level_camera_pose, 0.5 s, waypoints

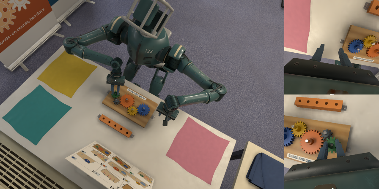R -115 1088 525, -6 84 -54, -99 0 12, 24. L 190 1010 339, -1 100 0, -86 0 50, 48. Base. Camera 1955, 5 90 43, 100 -6 0
R471772381494584446401500512024 L548753335499600500414500550048 B500500500

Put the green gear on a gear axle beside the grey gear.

R471773381494584446401500512000
